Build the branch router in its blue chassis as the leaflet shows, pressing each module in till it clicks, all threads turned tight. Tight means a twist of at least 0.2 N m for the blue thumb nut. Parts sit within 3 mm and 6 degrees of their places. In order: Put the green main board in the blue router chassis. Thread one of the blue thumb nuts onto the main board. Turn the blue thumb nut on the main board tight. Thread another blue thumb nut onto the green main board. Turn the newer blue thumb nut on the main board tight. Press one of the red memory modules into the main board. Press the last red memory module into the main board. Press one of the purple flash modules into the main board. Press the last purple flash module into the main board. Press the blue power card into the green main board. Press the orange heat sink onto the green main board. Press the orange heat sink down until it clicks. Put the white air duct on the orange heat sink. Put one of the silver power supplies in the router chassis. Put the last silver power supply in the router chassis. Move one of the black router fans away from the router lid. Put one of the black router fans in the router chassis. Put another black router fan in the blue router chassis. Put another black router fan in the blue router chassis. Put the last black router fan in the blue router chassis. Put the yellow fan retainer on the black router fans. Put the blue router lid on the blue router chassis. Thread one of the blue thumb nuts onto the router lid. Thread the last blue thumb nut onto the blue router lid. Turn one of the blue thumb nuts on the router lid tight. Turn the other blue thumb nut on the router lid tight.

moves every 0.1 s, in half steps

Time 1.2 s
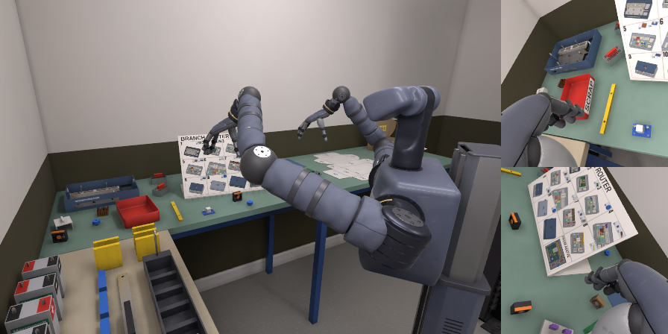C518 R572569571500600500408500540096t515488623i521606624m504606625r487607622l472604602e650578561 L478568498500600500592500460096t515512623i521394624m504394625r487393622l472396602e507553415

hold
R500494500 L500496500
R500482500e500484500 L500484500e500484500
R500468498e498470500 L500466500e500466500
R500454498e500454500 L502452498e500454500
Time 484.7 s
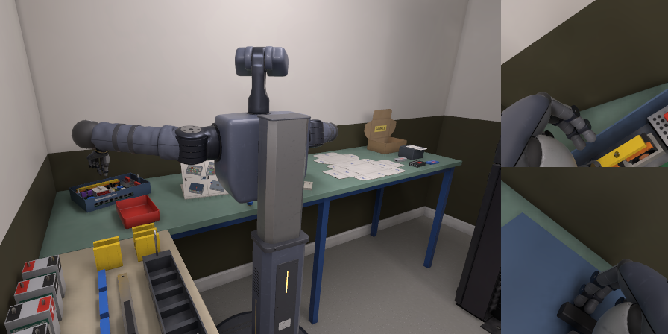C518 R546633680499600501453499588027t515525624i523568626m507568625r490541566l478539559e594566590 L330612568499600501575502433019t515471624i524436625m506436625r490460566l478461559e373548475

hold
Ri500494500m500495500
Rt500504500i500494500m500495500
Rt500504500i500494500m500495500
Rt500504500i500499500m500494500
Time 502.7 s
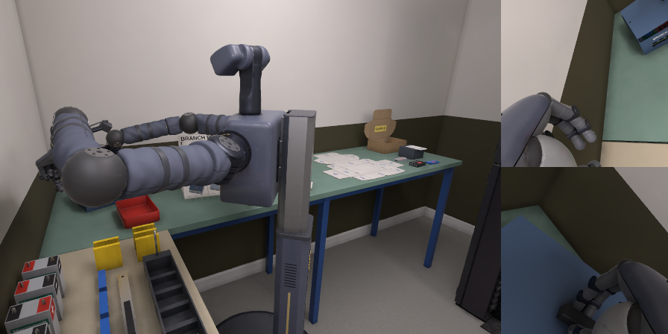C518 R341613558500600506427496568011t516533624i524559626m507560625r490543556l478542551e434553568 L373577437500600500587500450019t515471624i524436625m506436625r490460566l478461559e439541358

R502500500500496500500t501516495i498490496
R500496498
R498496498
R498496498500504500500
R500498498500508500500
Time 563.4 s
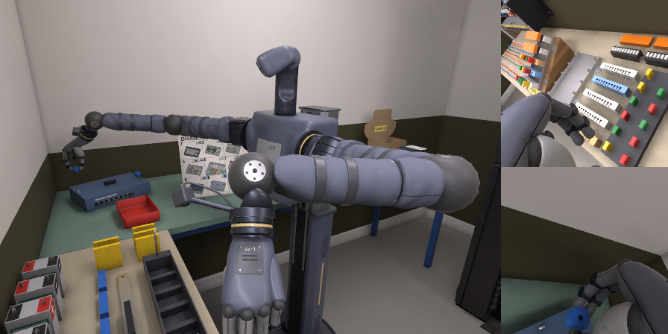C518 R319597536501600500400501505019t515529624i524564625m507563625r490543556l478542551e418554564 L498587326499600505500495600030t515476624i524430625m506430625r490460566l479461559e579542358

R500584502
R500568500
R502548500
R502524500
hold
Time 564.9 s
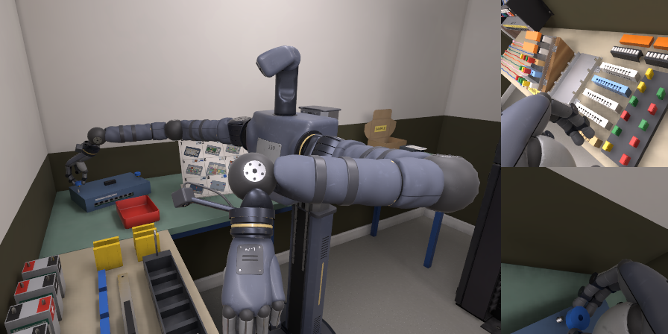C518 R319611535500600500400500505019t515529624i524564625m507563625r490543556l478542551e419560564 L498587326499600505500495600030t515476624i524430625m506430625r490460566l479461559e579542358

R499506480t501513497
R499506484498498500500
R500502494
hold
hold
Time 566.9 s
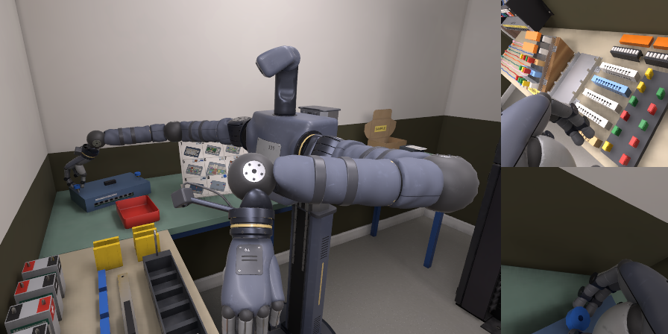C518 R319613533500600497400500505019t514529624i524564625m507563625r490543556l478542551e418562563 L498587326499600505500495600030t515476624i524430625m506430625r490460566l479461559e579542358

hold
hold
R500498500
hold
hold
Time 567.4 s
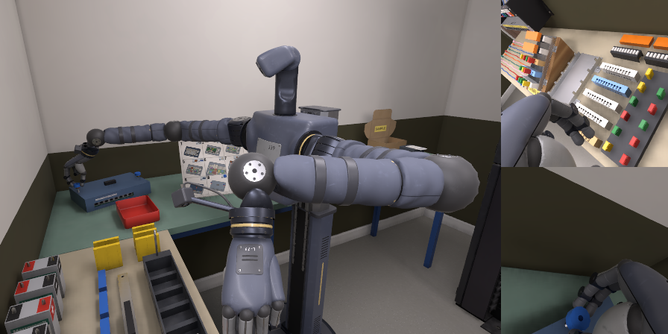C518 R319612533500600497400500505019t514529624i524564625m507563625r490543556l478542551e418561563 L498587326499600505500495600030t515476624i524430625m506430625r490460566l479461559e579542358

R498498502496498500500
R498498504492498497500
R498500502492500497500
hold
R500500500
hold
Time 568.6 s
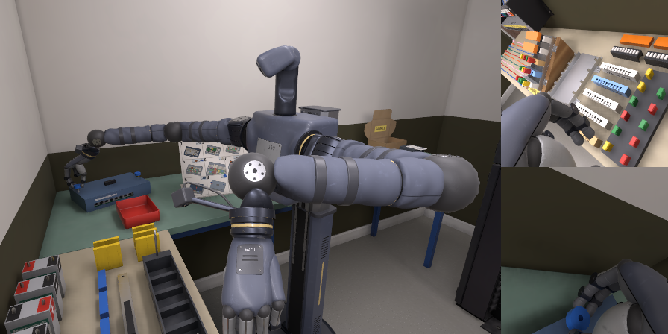C518 R319614533501600493400502504019t514529624i524564625m507563625r490543556l478542551e418562563 L498587326499600505500495600030t515476624i524430625m506430625r490460566l479461559e579542358

R500516500e498500498
R500514500e498502498
R500512498
hold
R500500498
Rt503512497i499493498m500498500
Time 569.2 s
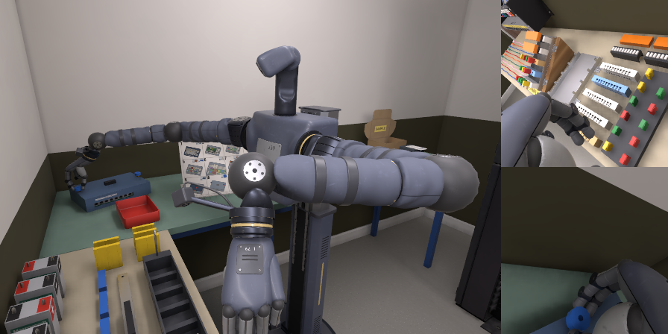C518 R319616533501600493400502504019t514529624i524564625m507563625r490543556l478542551e418562563 L498587326499600505500495600030t515476624i524430625m506430625r490460566l479461559e579542358

Rt502507498i499496499m500499500
Rt501502500i500498500m500499500
Rt500499500i500501500m500500499
Rt500498500i500502500m500502500
Rt500497500i500503500m500504500
Rt500497500i500504500
Ri500502500m500503500
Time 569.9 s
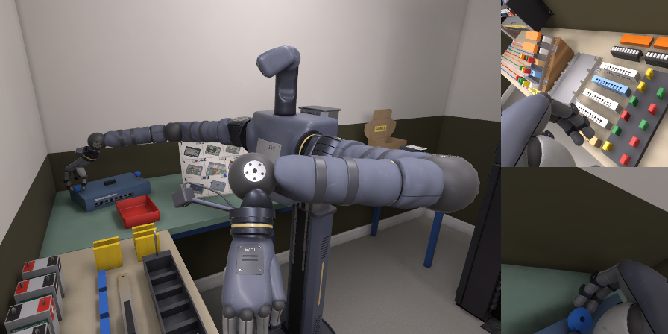C518 R319616533501600493400502504027t514525624i524568625m506567625r490543556l478542551e418562563 L498587326499600505500495600030t515476624i524430625m506430625r490460566l479461559e579542358

Rt501499500m500502500r500499502l500499501
R500494502i500501500m500502500r500498506l501498505
R500470502r500498504l500499503
R500440502r500497504l501499505
R500404500r500498504l501499504
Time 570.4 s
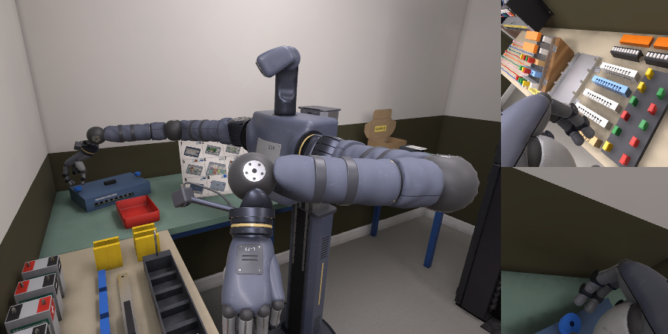C518 R319608533501600493400502504029t515524624i524569625m506569625r490540561l478540556e418560563 L498587326499600505500495600030t515476624i524430625m506430625r490460566l479461559e579542358

R502378498l501499504
R506368496
R515372489r500500502e498452494
R542394469l500500501e511460517
R572422447502498500500r500501501e520476535
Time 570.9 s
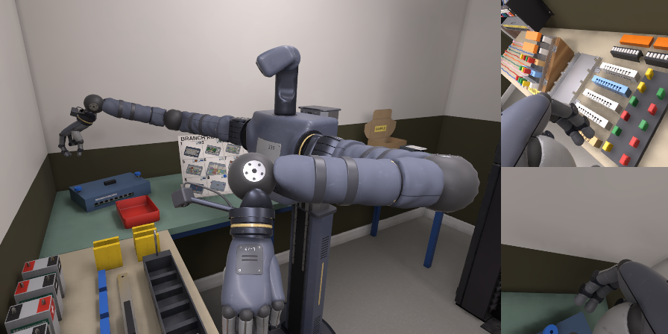C518 R325576528501600493400501504030t515524624i524569625m506569625r490539565l479539559e418549564 L498587326499600505500495600030t515476624i524430625m506430625r490460566l479461559e579542358

R593452434502496500500r500501501e519492539
R603470427502496500500e522498537
R607480421502496498500
R608482419502496498500
R608482419502496498500
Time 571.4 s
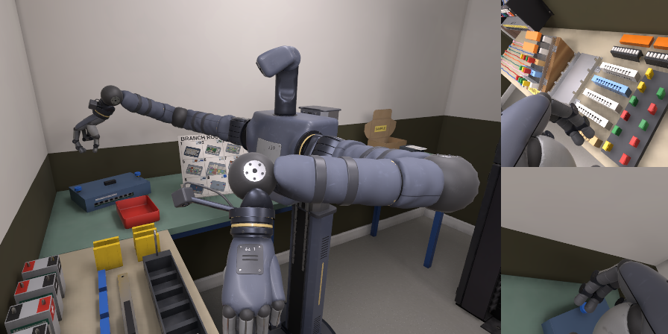C518 R353568509500600496400500501030t515524624i524569625m506569625r490540566l479539560e423548572 L498587326499600505500495600030t515476624i524430625m506430625r490460566l479461559e579542358

R608482419
R610482419500496498500e491484481
R610482419502496498500e486480471
R608482419502496498500e481480459
R608482417502496498500e477476446
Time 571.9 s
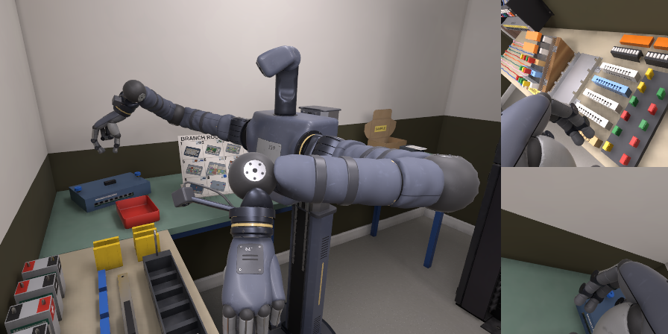C518 R382563488500600497400500498030t515524624i524569625m506569625r490540566l479539560e420544566 L498587326499600505500495600030t515476624i524430625m506430625r490460566l479461559e579542358

R608482417502496498500e476472436
R610480417502496498500e482450433
R610480417502494498500e494422431
R607480421e509404430
R601482426502496498500e521400431
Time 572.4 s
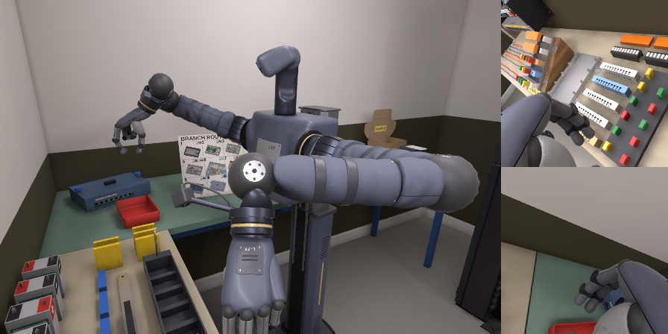C518 R410558467500600499400500494030t515524624i524569625m506569625r490540566l479539560e418527548 L498587326499600505500495600030t515476624i524430625m506430625r490460566l479461559e579542358

R588484436e528408434
R565486452e527430448
R542490469500498500500e518458463
R521496485
hold
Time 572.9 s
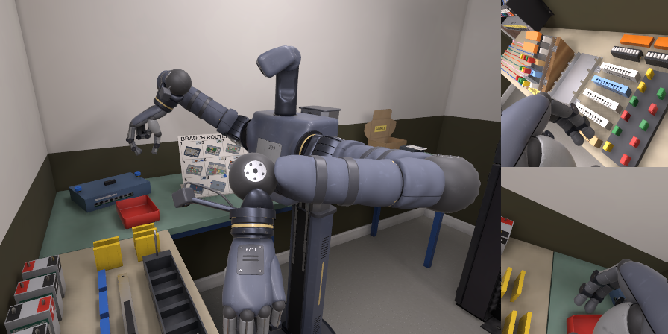C518 R424555457499600500400499493030t515524624i524569625m506569625r490540566l479539560e423511536 L498587326499600505500495600030t515476624i524430625m506430625r490460566l479461559e579542358

hold
hold
hold
B500500497
B500500492
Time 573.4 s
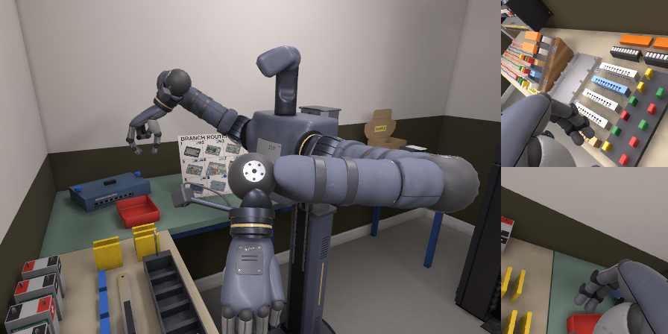C518 R424555458500600500400500493030t515524624i524569625m506569625r490540566l479539560e423512536 L497587326499600505501495600030t515476624i524430625m506430625r490460566l479461559e579542358

B500500484
B500500477
L498498502 B500500471
B500500466
L498500502 B500500460
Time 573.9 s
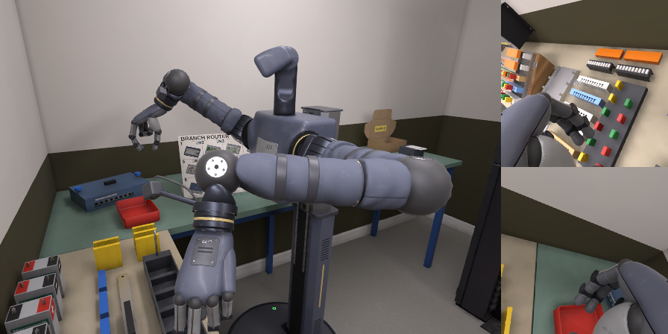C518 R420555470500600500400500503030t515524624i524569625m506569625r490540566l479539560e427512546 L480587331499600505511495599030t515476624i524430625m506430625r490460566l479461559e567542355

B500500454
R500500502 B500500448
L498498502 B500500443
B500500439
R500500502 B500500435
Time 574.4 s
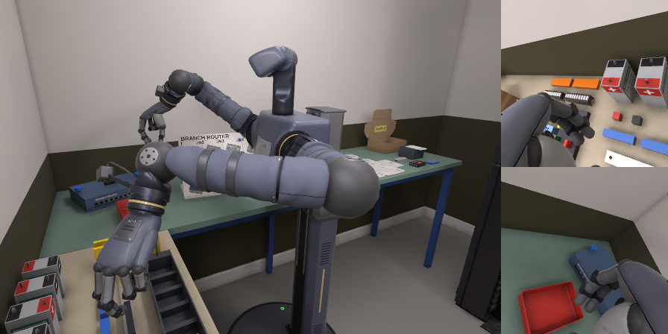C518 R418555495500600500403500524030t515524624i524569625m506569625r490540566l479539560e440512568 L448587347500600505531495595030t515476624i524430625m506430625r490460566l479461559e539542353

B500500431
B500500427
L500500502 B500500423
B500500420
B500500418
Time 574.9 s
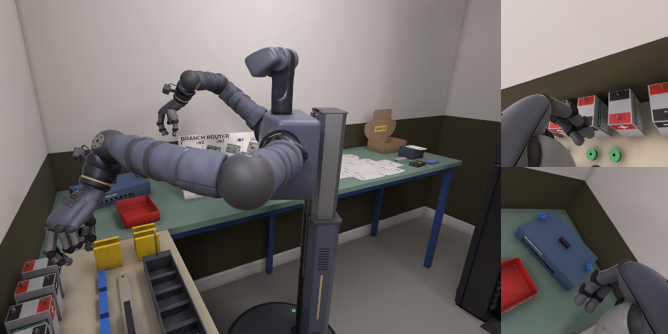C518 R424555529500600500413500550030t515524624i524569625m506569625r490540566l479539560e464512592 L410587379502600505557495582030t515476624i524430625m506430625r490460566l479461559e500542358

R502498502 B500500417
B500500415
R502500500500502500500 B500500414
B500500413
B500500414
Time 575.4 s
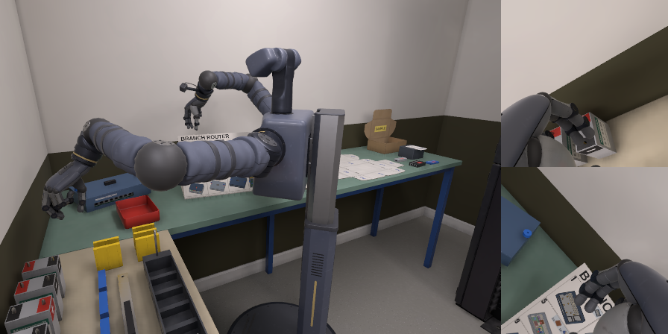C518 R441555564500600500434500575030t515524624i524569625m506569625r490540566l479539560e499512611 L381587425503600504580495560030t515476624i524430625m506430625r490460566l479461559e460542378

B500500414
B500500415
R502498500 B500500416
B500500419
B500500421
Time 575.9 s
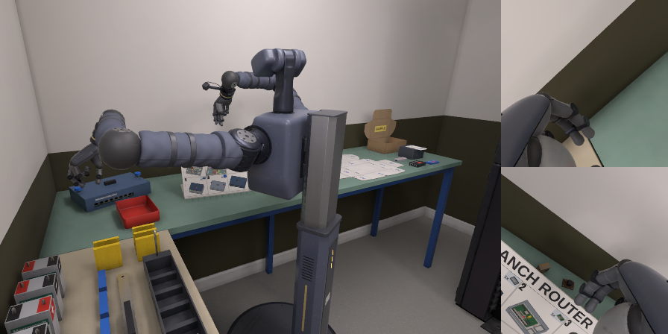C518 R468555591500600500461500592030t515524624i524569625m506569625r490540566l479539560e538512617 L368587478504600503594495533030t515476624i524430625m506430625r490460566l479461559e428542408

B500500424
B500500428
B500500432
B500500436
B500500440
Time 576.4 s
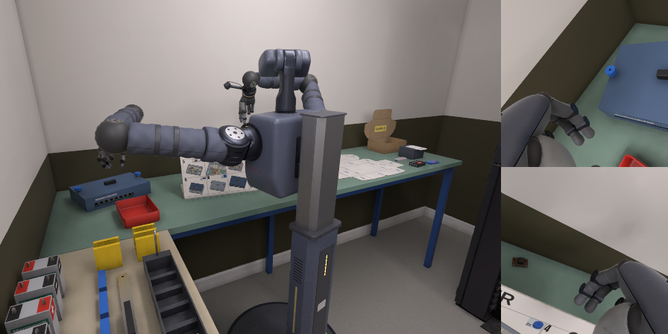C518 R495555606500600500486500599030t515524624i524569625m506569625r490540566l479539560e571512614 L370587522505600501600495508030t515476624i524430625m506430625r490460566l479461559e409542441

R498500500 B500500445
L500500498 B500500450
B500500456
B500500462
R500500498500498500500 L498498498 B500500467
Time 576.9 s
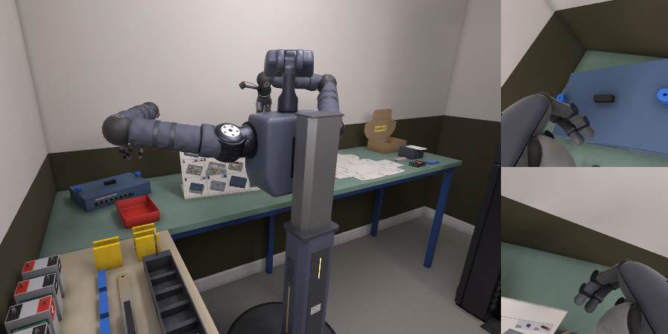C518 R515555612500600500502500600030t515524624i524569625m506569625r490540566l479539560e592512606 L377587551505600501599495491030t515476624i524430625m506430625r490460566l479461559e402542465

R498500498 B500500473
L500500498 B500500480
L500500498 B500500487
L498500496 B500500493
B504500498
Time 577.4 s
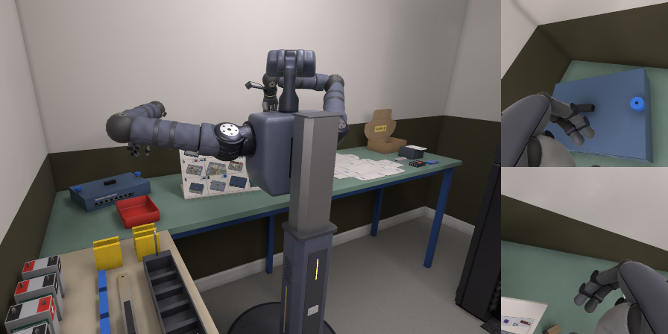C518 R521555613500600500507500600030t515524624i524569625m506569625r490540566l479539560e599512602 L380587559505600500599495485030t515476624i524430625m506430625r490460566l479461559e400542474

B516500500
R498500502 B531500500
B545500500
B553500500
B554500500
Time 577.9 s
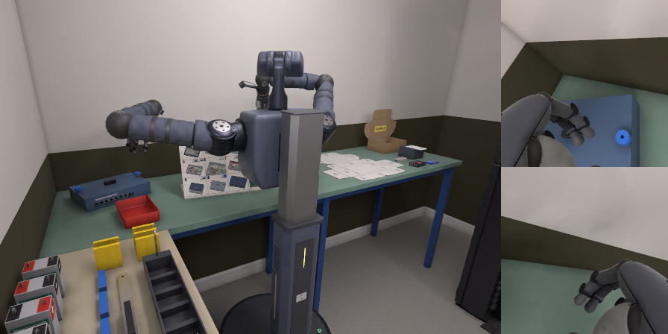C518 R512555632500600500507500600030t515524624i524569625m506569625r490540566l479539560e591512618 L371587578505600500599495485030t515476624i524430625m506430625r490460566l479461559e393542490

B548500500
B537500500
B522500500
hold
hold
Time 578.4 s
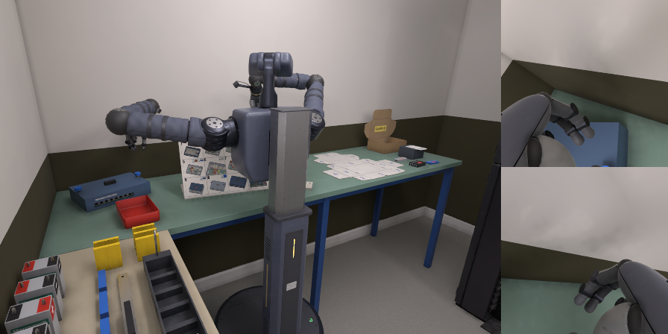C518 R506555645500600500507500600030t515524624i524569625m506569625r490540566l479539560e584512633 L365587591505600500599495485030t515476624i524430625m506430625r490460566l479461559e385542505

hold
hold
hold
hold
hold
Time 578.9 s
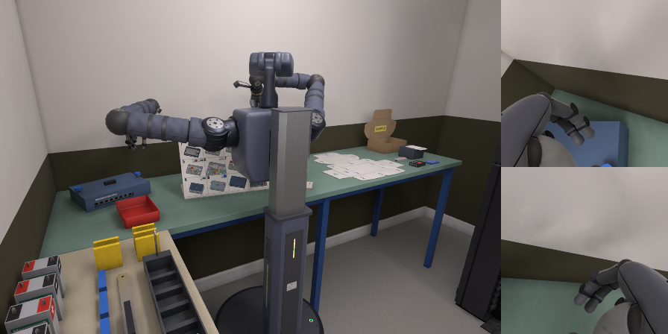C518 R506555644500600500507500600030t515524624i524569625m506569625r490540566l479539560e584512633 L365587590505600500599495485030t515476624i524430625m506430625r490460566l479461559e386542504

hold
L501514492500482502500t500502500i500499500m500499500
L499532488498460502500
L497552482496440502500
L496562476496426504500
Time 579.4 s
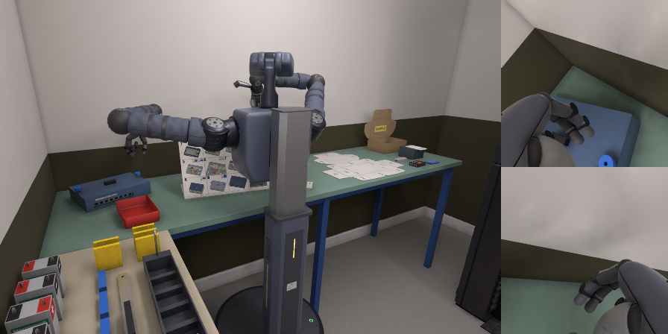C518 R506555644500600500507500600030t515524624i524569625m506569625r490540566l479539560e584512633 L365595587503600500598497518033t515477624i524430625m506430625r490460566l479461559e385542509

L496564474498424506500e499500550
L498558476500430506500
L497542482500446504500
L499530488498464502500
L500514494500482500500
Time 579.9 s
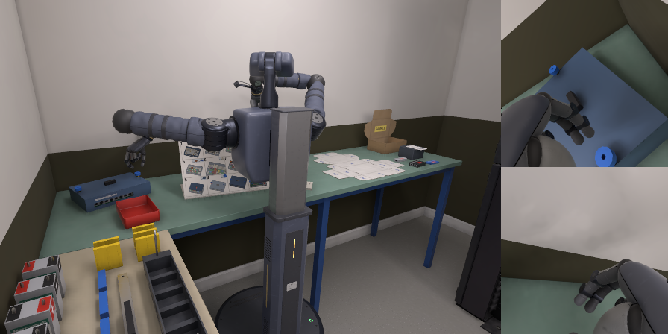C518 R506555644500600500507500600030t515524624i524569625m506569625r490540566l479539560e584512633 L364607582500600500577500563033t515477624i524430625m506429625r490460566l479461559e385544519

L500504498
hold
hold
L500518500t500498500i500501500
L498538500t500499500m500501500
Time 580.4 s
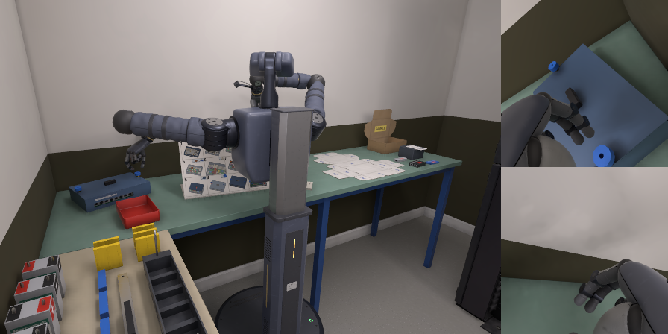C518 R507555644500600500507500600030t515524624i524569625m506569625r490540566l479539560e584512633 L364610582500600500577500564032t515477624i524430625m506430625r490460566l479461559e385545519

L498544500
L498536500
L500520500
hold
hold
hold
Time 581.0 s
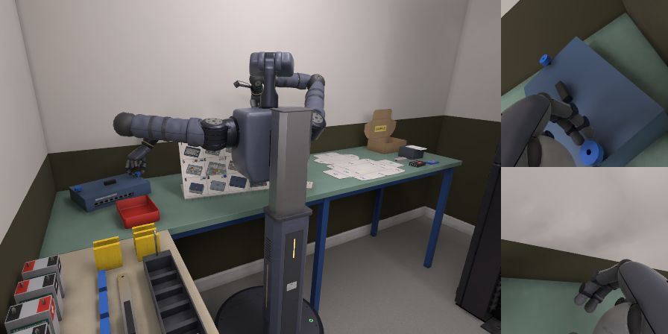C518 R506555644500600500507500600030t515524624i524569625m506569625r490540566l479539560e584512633 L364616582500600500577500564031t515476624i524430625m506430625r490460566l479461559e384547520

L500500500500510500500t500496500i500504500m500504500
L500500500500520500500t500495500i500505500m500505500
L500500498500538500500t500495500i500505500m500505500
L500500498500556500500t500495500i500505500m500505500e499498452
L500500498500580500500t500500499i500505500m500505500
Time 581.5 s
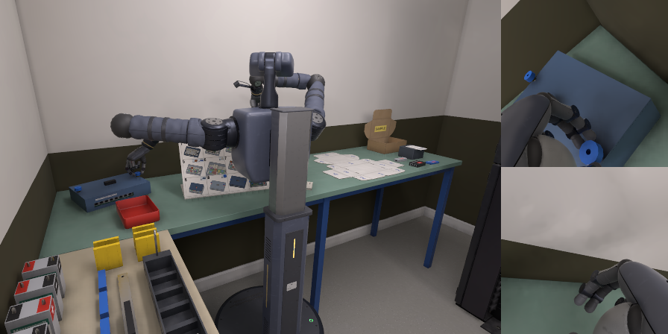C518 R506555644500600500507500600030t515524624i524569625m506569625r490540566l479539560e584512633 L364616582500600500591500541021t515472625i524435626m506436625r490460566l479461559e384547514

L500500500500600500500t500499500i500501500m500501500
L502500498500610500500t500488497i499505498m500504498r500500499l500499499
L502500500502612500500t501477493i498510496m500508496r500500497l501499498
L502500500502606500500t502471489i498515495m500513494l501499497
L502498500502598500500t502473489r500500497
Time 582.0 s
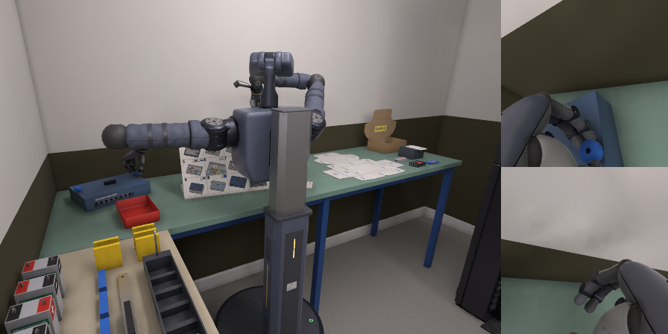C518 R506555644500600500507500600030t515524624i524569625m506569625r490540566l479539560e584512633 L364616581500600499585500448017t516469624i524436625m506437625r490460564l479460557e388553489

L502498500500590500500t502474490i498515495m499514494r500500497l500500498
L502498500500582498500i497515495m499514494r500500497l500500498
L502498500500576498500r500500497l500500498
L502498500502574500500
L502498500502574500500r500499497l500499498
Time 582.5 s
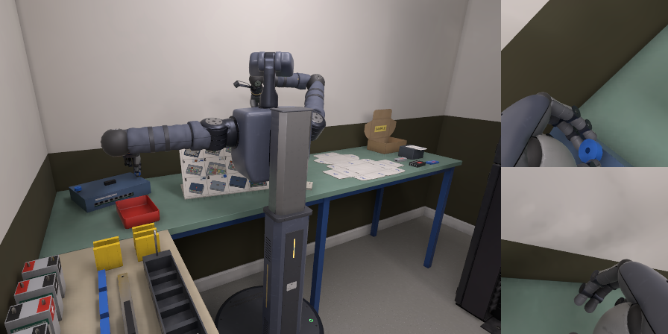C518 R506555644500600500507500600030t515524624i524569625m506569625r490540566l479539560e584512633 L364616581500600500526500404017t515469624i524436625m505437625r490460560l479460554e391555482

L502498500500576500500
L502498500498580500500
L502498500500586500500r499499498l500499498
L502498500500592498500
L504498498500600500500e482484589
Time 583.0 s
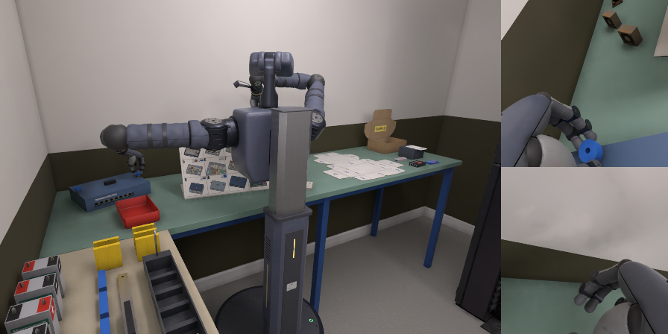C518 R506555644500600500507500600030t515524624i524569625m506569625r490540566l479539560e584512633 L363616582500600499453500412017t515469624i524437625m505437625r490459556l478459551e386553495

L504498498500608500500r500498499
L502498498500612500500
L504498498500614500500e498496618
L504498498500614500500
L502496498498602500500
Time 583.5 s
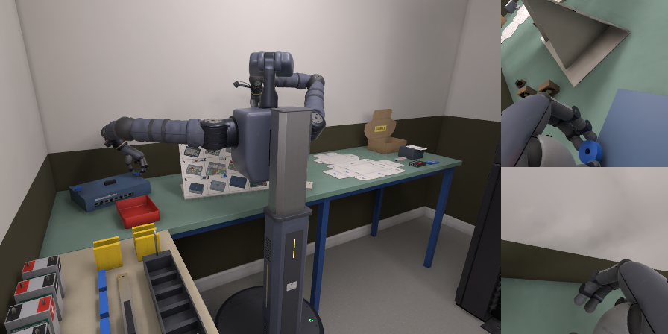C518 R506555644500600500507500600030t515524624i524569625m506569625r490540566l479539560e584512633 L363616582500600501400500494017t514469624i524437625m505438625r490457556l478458551e384551524

L502496498498562500500
hold
L502496496500504502500
Le500490500
hold
